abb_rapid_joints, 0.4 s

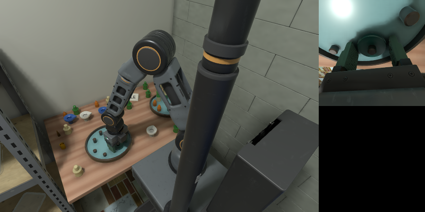R joints -33 22 133 0 24 18, 334 178 28, 1 0 -100, 26 -97 0, 63. Torso joints 518. Base. Camera -174 357 704, 59 -48 -65, -61 -79 4
MoveAbsJ [-33.0,22.3,133.2,-0.4,23.9,18.4], vmax, fine, tool0;
g_MoveTo 63.5;
Set_torso [517.7];
Set_base [0.0,0.0,0.0];

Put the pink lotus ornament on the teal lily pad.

MoveAbsJ [-32.9,16.2,133.2,-0.3,30.1,17.6], vmax, fine, tool0;
g_MoveTo 50.5;
